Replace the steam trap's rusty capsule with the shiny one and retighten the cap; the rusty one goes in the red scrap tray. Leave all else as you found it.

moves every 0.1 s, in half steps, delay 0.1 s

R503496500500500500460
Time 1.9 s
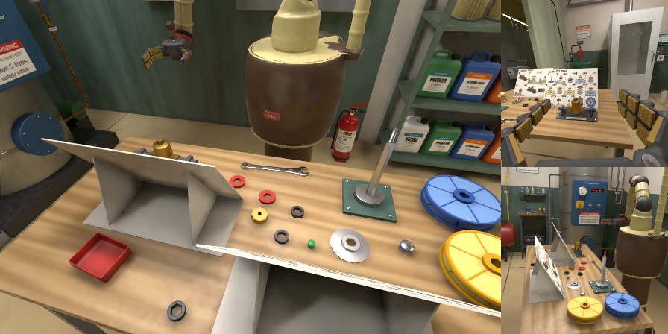C541 R416580486491507401401503510132e454477535

R505498493507500497460
R506502482517502493460
R508504469527504490500
R508504461531504488500
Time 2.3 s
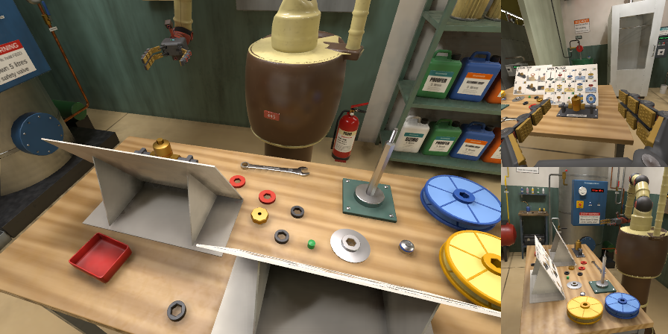C541 R416581483490518402401506512130e456470531

R507504459535504485460
R507506459536502487460
R510506458538502488463
R510508458537500489500
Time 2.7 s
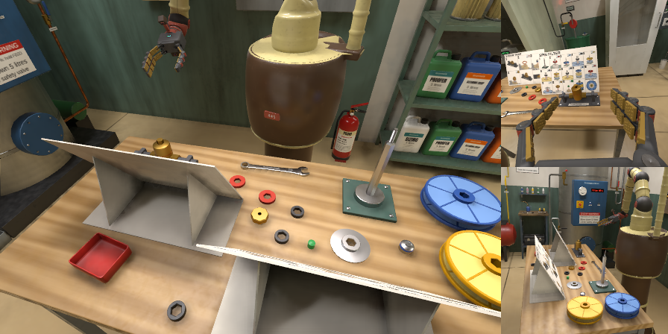C541 R417582475490539408402512516103e459460523

R510506458537500489500
R510506455537500489500
R511506454537500492500
R512506452539498493500
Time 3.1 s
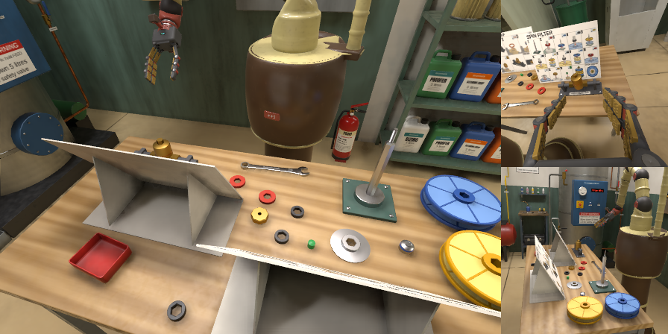C541 R418584466493562422403515520080e464447509

R511506449538498495500
R511506446538500495500
R512508445538500498500
R512508442537502499500
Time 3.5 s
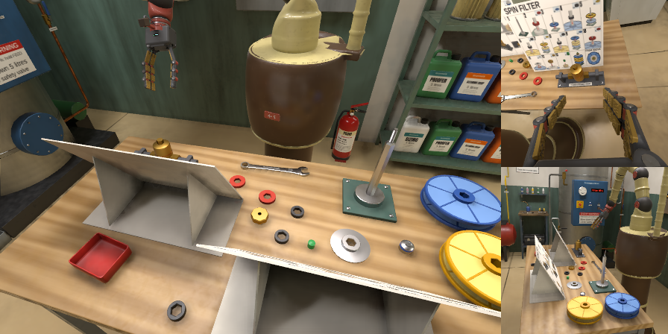C541 R420587455497581442404513523080e470438493

R514508436538502502500
R514508432537504504500
R514510422535506510500
R515512417532510513500
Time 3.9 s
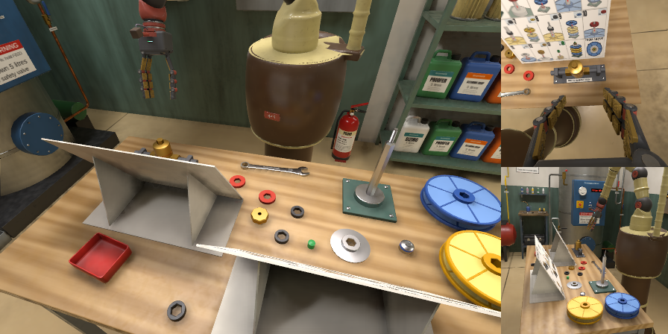C541 R422589441494594466404504528080e475433476

R514512414526512516500
R514510422516512516500
R511508432507512515500
R510506441502512511500
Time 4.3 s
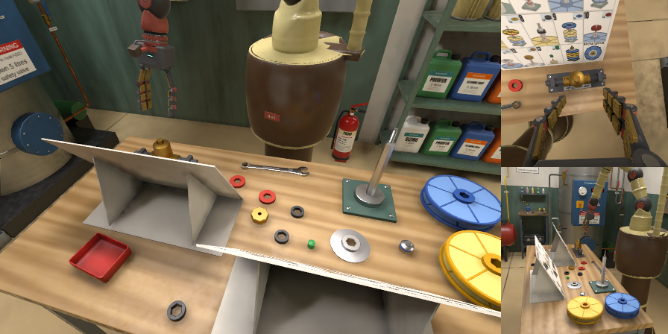C541 R424593424482597483407488535080e479431458

R509504450499512509500
R508502461495508507500
R506498475497506505500
R504496488
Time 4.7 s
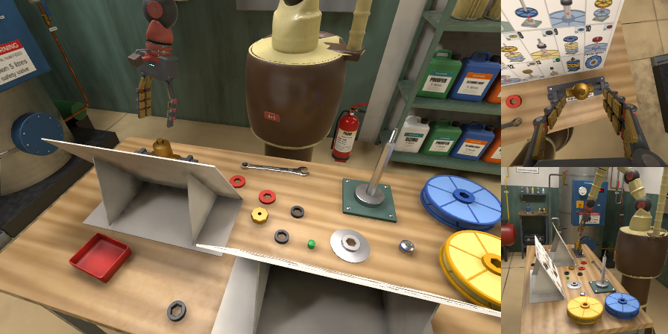C541 R425594414475595483410483541080e480432449

hold
hold
hold
hold
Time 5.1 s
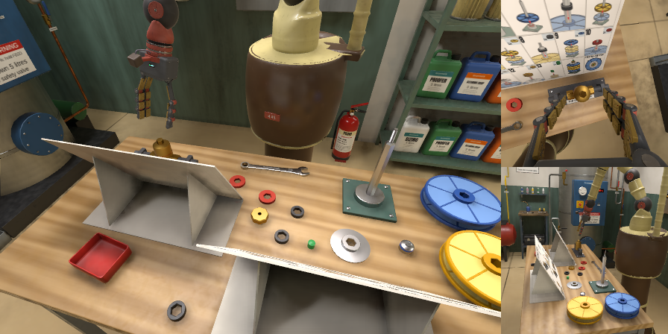C541 R425594413474595483411483542080e480432448

hold
R507498505
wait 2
R505498503
hold
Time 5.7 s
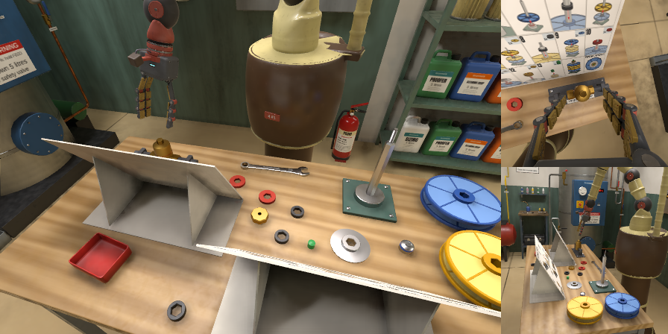C541 R426594413474595483411483542080e481432448

R503500502
R502504501500500497500
R502512501502500494500
R500516503505500493500
R500518503506500495500
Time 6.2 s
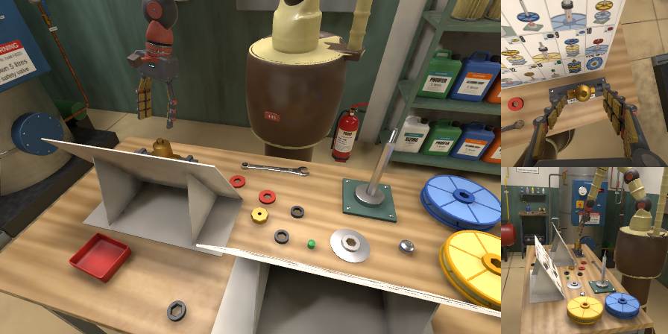C541 R426595413476596483411485542080e479433448

R499518502507502493500
R497536500512502486500
R493560500516502477500
R493574500517502476500
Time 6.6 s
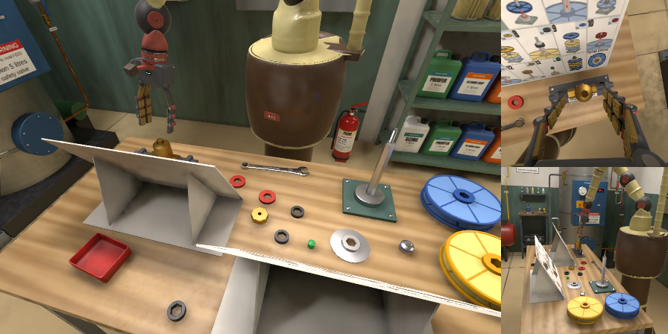C541 R425600413482598488410489542080e474437445

R492568497512502479500
R498554499509500487500
R503540502506500492500
R505524503502500497500
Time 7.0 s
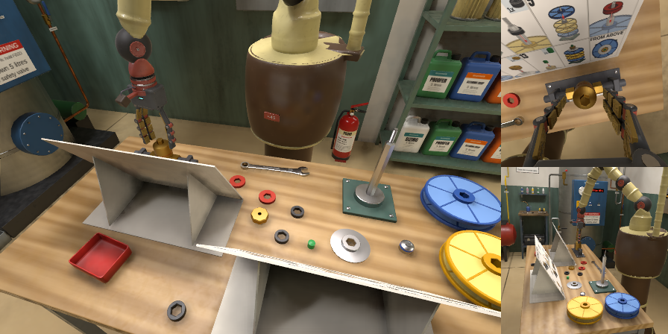C541 R423615412498600498409499542080e463450438

R503512502501500498500
hold
hold
hold
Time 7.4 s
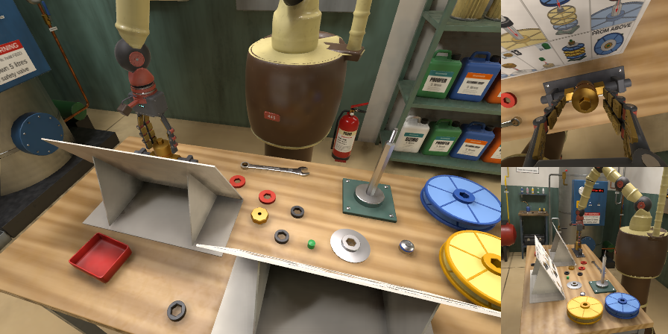C541 R423619413500600500409500542080e461454436

R503498500
hold
R504496498
hold
hold
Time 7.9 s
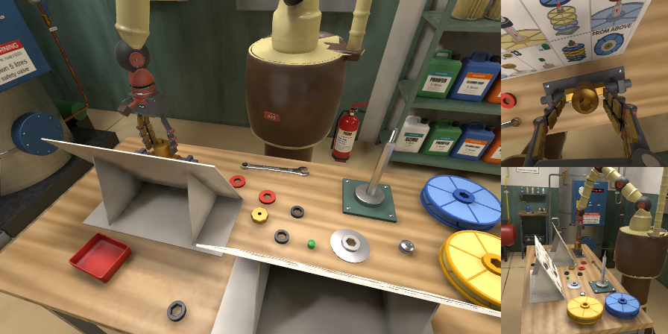C541 R423619412500600500409500542080e461454436

hold
R500496500500500500482
R500494500500502500460
R501494498500500500460
R503496500500500500460
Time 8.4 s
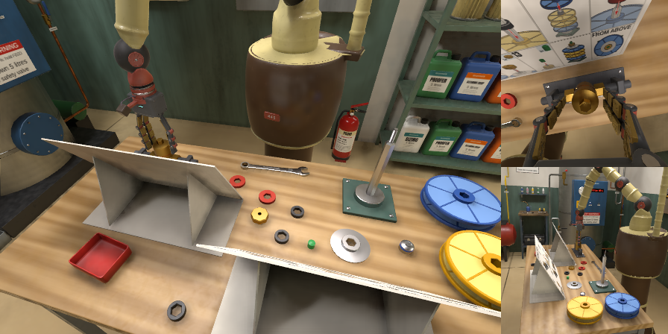C541 R423619412500600500409500543080e461454436

hold
R502496501500500500460
R502496501500500500460
R502496501500500500460
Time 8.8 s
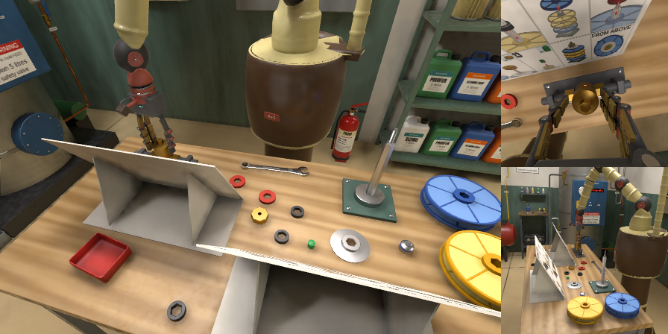C541 R423619412500600500409500542064e461454436

R504498501500500500460
R504498501500500500490
R504498501500500500490
R504498501499496502490
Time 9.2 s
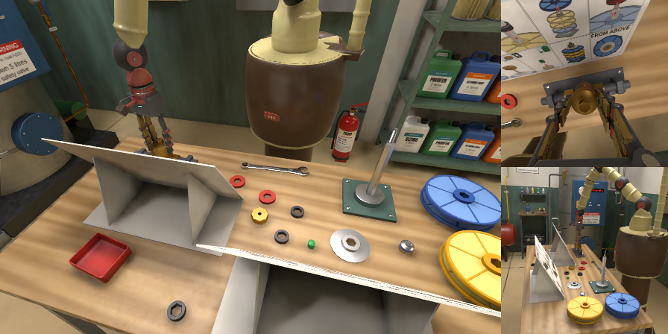C541 R422618412500600500410500543052e461454436

R504498501499470502500
R504498501500440500500
R504498501500410500500
R504498501500394500500
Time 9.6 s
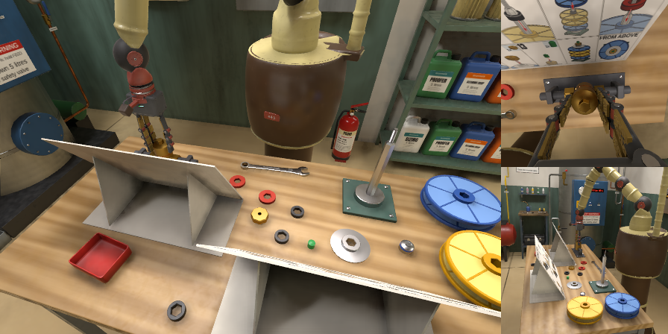C541 R422618412500600500403500524052e461454436

R504498501500386500500
R504498501500384500500
R503498500499384502500
R503498500499384502500
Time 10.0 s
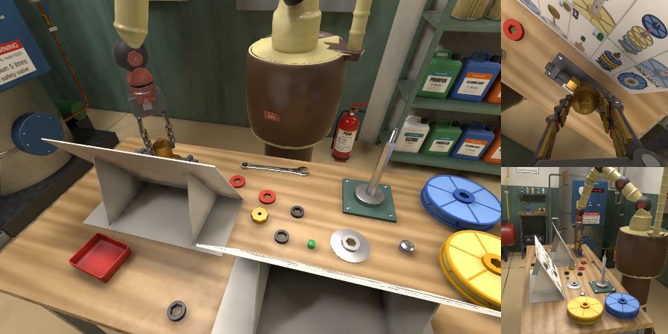C541 R423618412500600500415500448052e461454436

R503498500499384502500
R501498498499384502500
R501498498499384502500
R501498498499384502500
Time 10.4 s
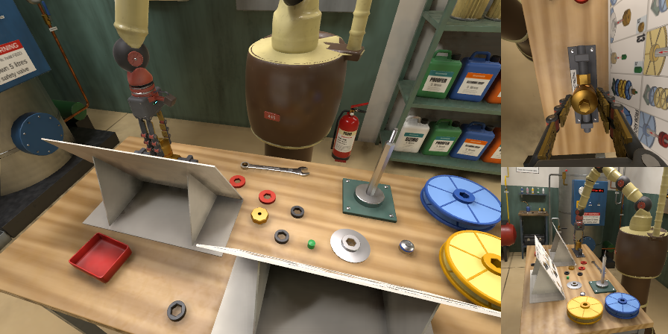C541 R423618412500600500481501402052e461454436

R501498498497384500500
R501498498498386499500
R501498496498384499500
R501498496498384499500
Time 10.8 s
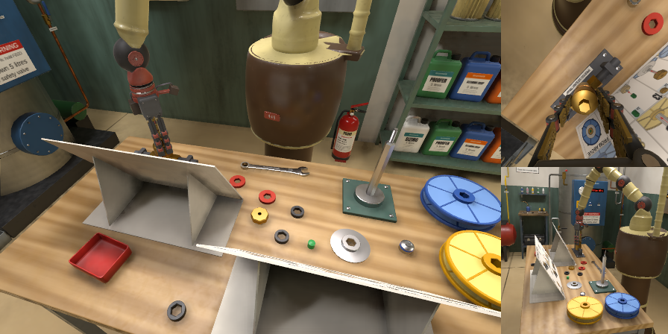C541 R423618413500600501559501420052e461454436

R502498497498384499500
R503498495498384499500
R503498495498384499500
R503498495498384499500
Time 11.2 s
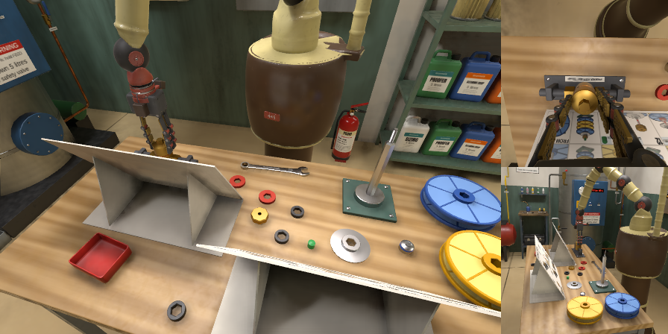C541 R423618413499600501600501500052e461454436

R503498495498384499500
R505498496498384499500
R505498496500384497500
R505498496500384497500
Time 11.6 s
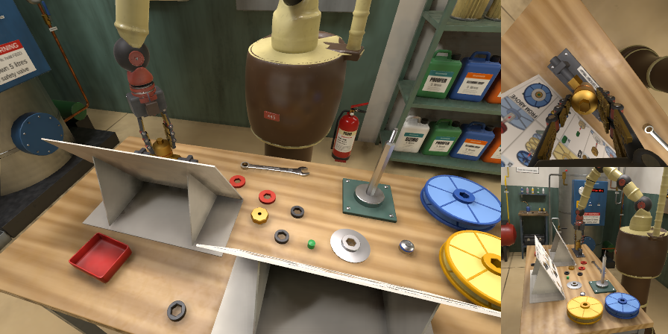C541 R422618413499600500567500574052e462454436

R507498497501386498500
R507498497501388498500
R507498497501402498500
R507498497501422498515
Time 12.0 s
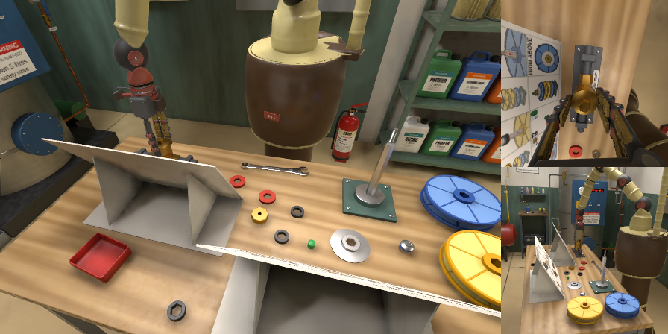C541 R422618412499600500502500600052e462454436

R507498497501454498510
hold
hold
R503496502500500500500
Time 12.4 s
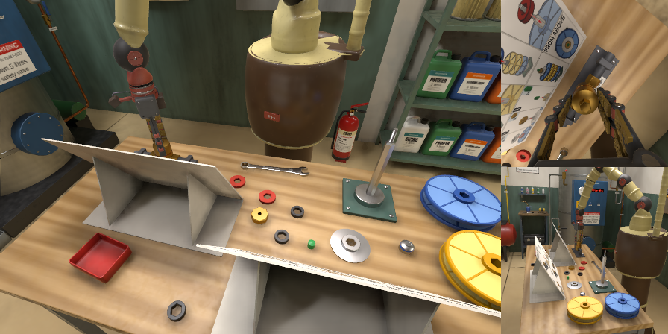C541 R423618412500600500465500594057e462454436

hold
R502496504
hold
hold
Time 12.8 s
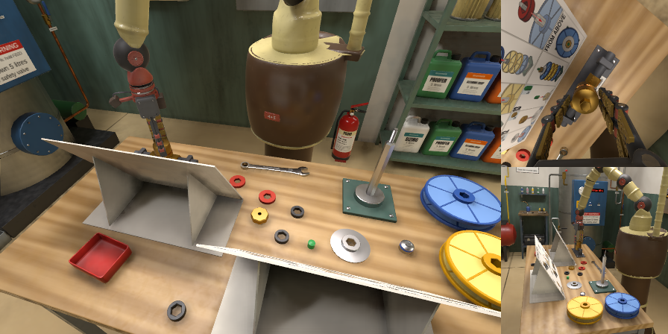C541 R423618412500600500465500594062e462454436

hold
R503496500500530500500
R502496501500562500500
R502496501500590500500
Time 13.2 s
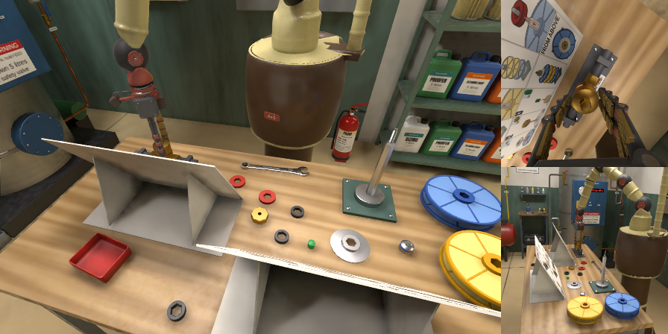C541 R423618412500600500479500598062e462454436

R502496501500604500500
R502496501500614500500
R502496501500616500500
R503496502500616500500
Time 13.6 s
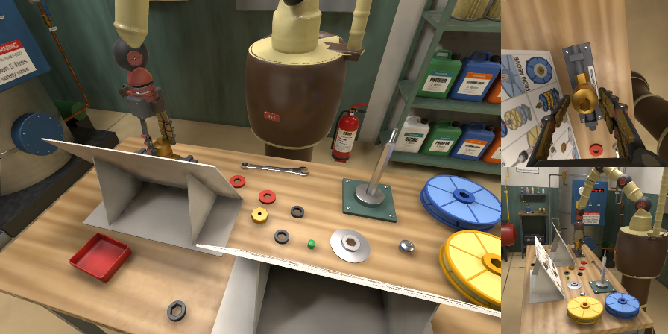C541 R423618412500600500551500586062e462454437

R504496501500614500500
R503496500502614501500
R502496501502616501500
R502498501500616500500
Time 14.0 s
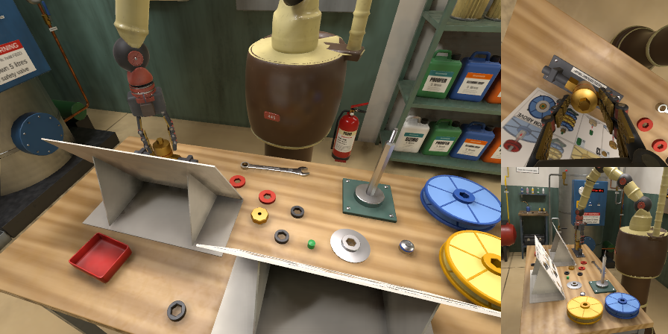C541 R423618412500600500598500521062e462454436

R503498502500616500500
R503498502500616500500
R504496501500616500500
R503496500500614500500
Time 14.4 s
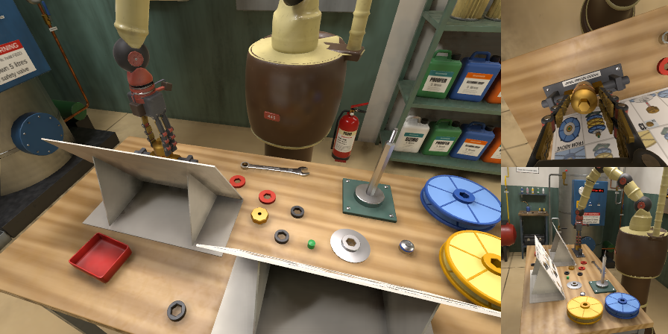C541 R423618412500600500581500441062e462454437

R502496501500614500500
R502496501500616500500
R502496501500616500500
R502496501500616500500
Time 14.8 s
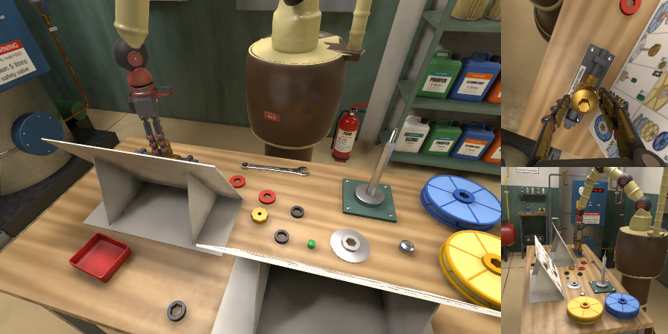C541 R423618412500600500512500401062e462454437

R503496502500616500500
R504496501500616500500
R503496500500614500500
R502496501500614500500
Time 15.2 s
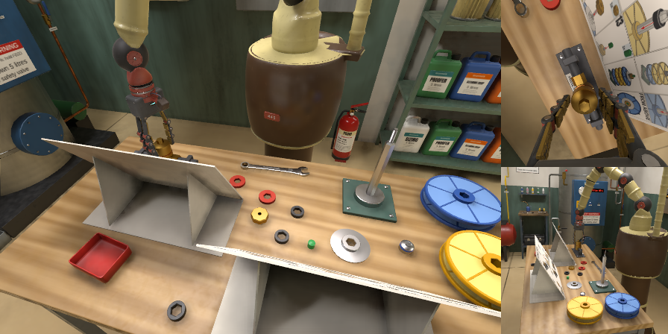C541 R423618412500600500434500425062e462455437

R502496501500616500500
R503498502500616500500
R504498501500612500500
R503496500502598501500
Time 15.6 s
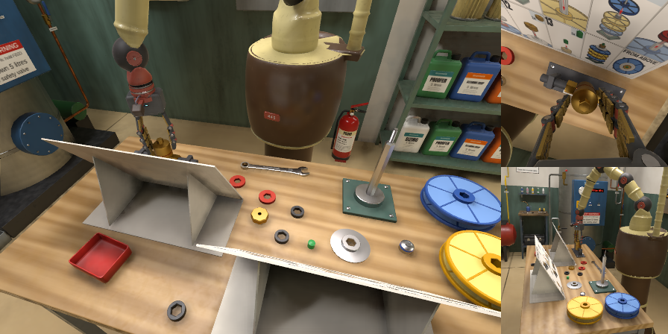C541 R423618412501600500400501497062e462455437

R503496500500578503500
R502496501499544502500
R503496502500516500500
R502496501500502500500
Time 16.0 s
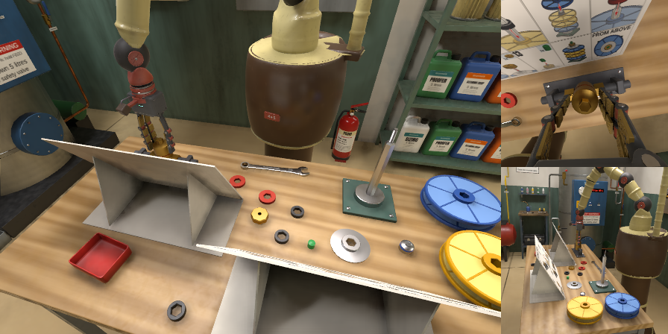C541 R423618412500600500409500542062e462455437

R503496500500500500460
R503496500500500500460
R502496501500500500460
hold
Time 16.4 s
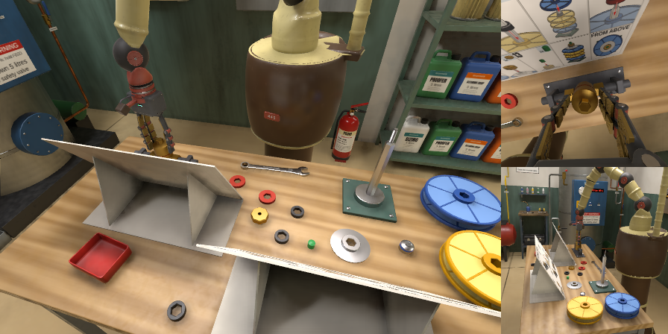C541 R423618412500600500410500543062e462455437

hold
R504496501500500500460
R503496500500500500490
R503496500500500500490
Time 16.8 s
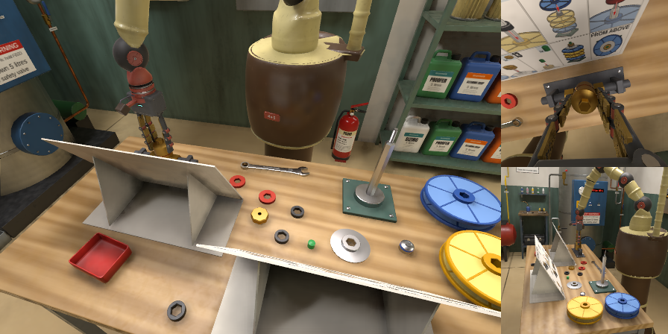C541 R423618412500600500410500543053e462455437

R503496500499494502490
R502496501499470502500
R502496501500442500500
R502496501500414500500
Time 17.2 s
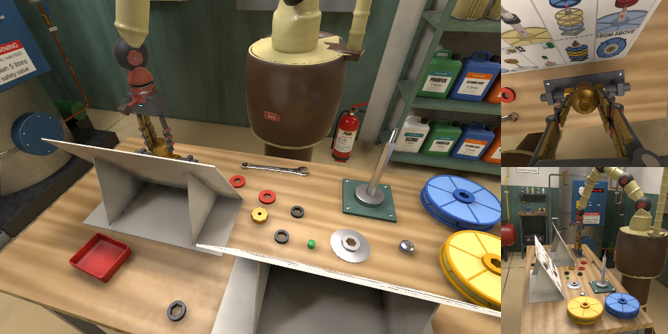C541 R423618412500600500405500530052e462455437

R502496501500394500500
R503496500499386502500
R503496500499384502500
R503496500499384502500
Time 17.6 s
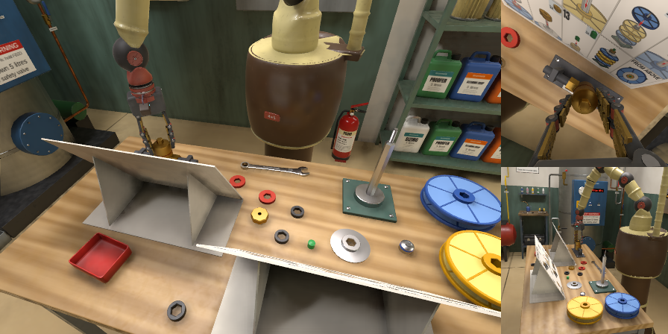C541 R423618412500600500410500457052e463455437

R503496500499384502500
R503496500499384502500
R503496500499384502500
R503496500498386499500
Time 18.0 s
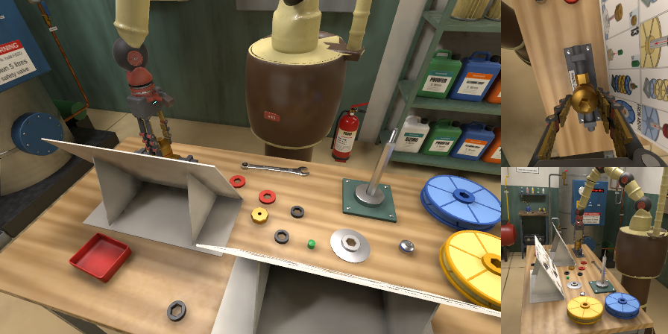C541 R423618412500600501471501404052e463455437

R503496500498386499500
R503496500498384499500
R503496500499384502500
R503496500497384500500
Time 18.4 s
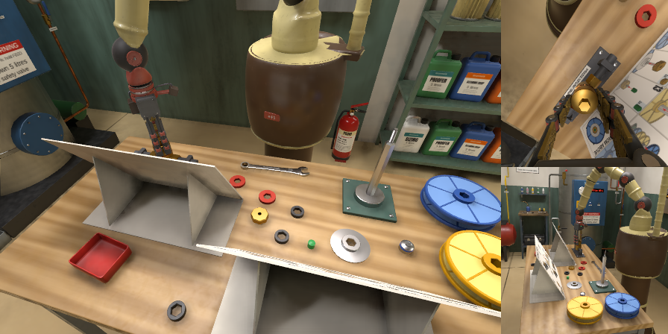C541 R423618412500600501560501420052e463455437

R503496500497384500500
R503496500498384499500
R503496500498386499500
R503496500498386499500
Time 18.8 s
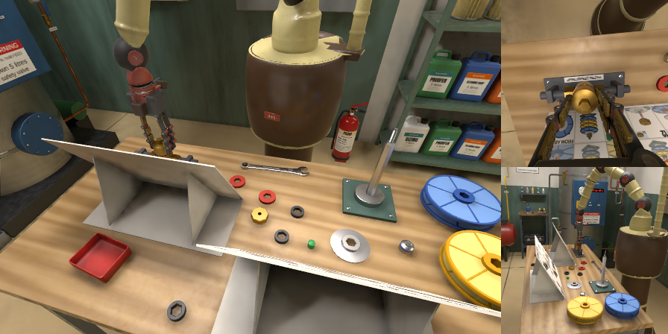C541 R422618412500600501598500480052e463455437

R503496500500384500500
R504496501500384500500
R504496501500384500500
R504496501500384500500
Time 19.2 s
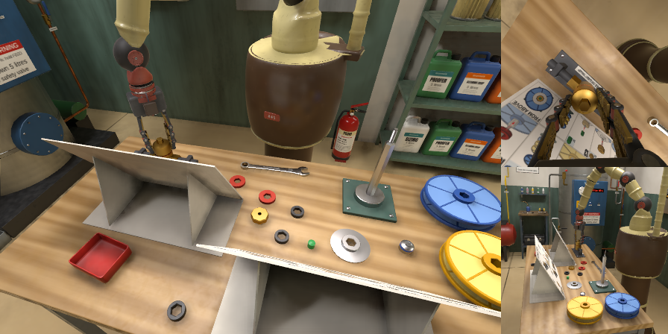C541 R422618412499600500581500558052e464455438

R504496501500384500500
R504496501500384500500
R504496501500388500500
R504496501500402500500
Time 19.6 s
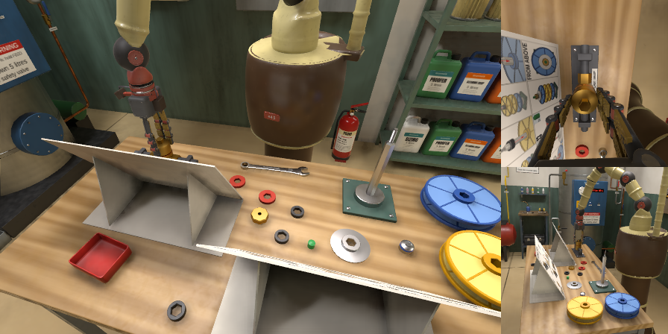C541 R423618412499600500512500599052e464455438

R504496501500422500514
R504496501500454500510
hold
hold
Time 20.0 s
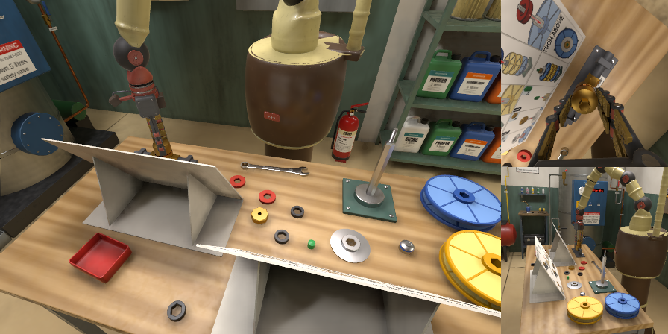C541 R423618412500600500466500594052e464455438

R502496501
hold
R502498501500500500500
hold
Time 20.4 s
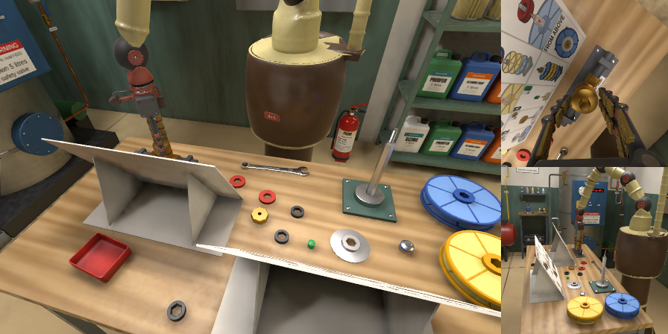C541 R423618412500600500466500594062e464455438

hold
hold
R502496501
hold
R500494503
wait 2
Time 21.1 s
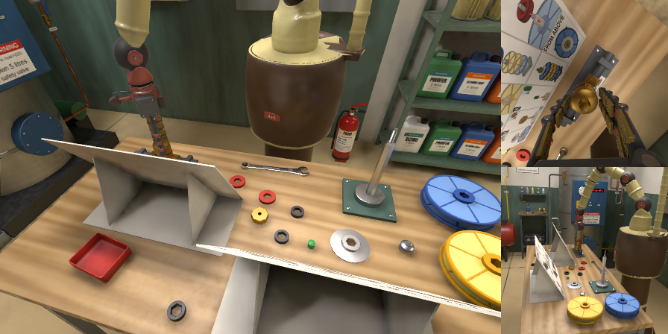C541 R423618412500600500466500594062e464455438

hold
R503496500500530500500
R503496500500560500500
R502496501500588500500
